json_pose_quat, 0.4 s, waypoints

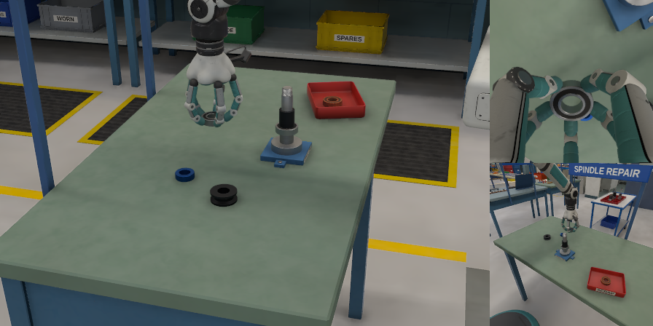R 718 -51 108, 0 0 -100, -14 99 0, 44, tips 0 -30 145, 29 -9 146, 18 24 146, -18 24 146, -28 -10 145. Base. Camera 91 1225 724, 35 -81 -46, -92 -39 -2
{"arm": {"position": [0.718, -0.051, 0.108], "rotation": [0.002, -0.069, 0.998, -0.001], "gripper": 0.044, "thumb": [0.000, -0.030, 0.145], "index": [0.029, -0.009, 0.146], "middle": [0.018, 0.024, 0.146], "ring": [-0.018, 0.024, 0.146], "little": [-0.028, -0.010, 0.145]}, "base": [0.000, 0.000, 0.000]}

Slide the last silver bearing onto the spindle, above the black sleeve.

{"arm": {"position": [0.670, -0.078, 0.181], "rotation": [0.000, -0.069, 0.998, 0.000], "gripper": 0.030, "thumb": [0.000, -0.003, 0.131], "index": [-0.007, 0.001, 0.122], "middle": [-0.004, -0.006, 0.122], "ring": [0.005, -0.005, 0.122], "little": [0.006, 0.002, 0.122]}}
